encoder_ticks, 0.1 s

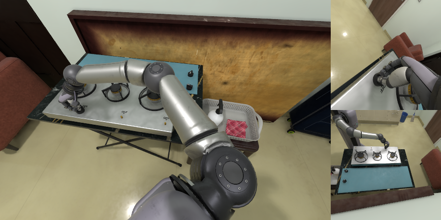R joints 98 19 74 65 -73 -46 -7, 620 39 820, -2 -1 -100, 65 76 -2, 7, tips 13 29 105, 18 50 105, 4 48 105, -10 46 102. Torso joints 631. Base. Head -40 55. Camera 107 -47 1293, 44 -37 -82, -64 -77 0
3168,2262,2889,2790,1223,1528,1971,7,13,29,105,18,50,105,4,48,105,-10,46,102,631,0,0,2048,1593,2674

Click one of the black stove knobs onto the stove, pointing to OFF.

3162,2261,2885,2790,1222,1535,1970,0,12,41,101,17,42,103,4,44,103,-10,44,101,631,0,0,2048,1594,2674
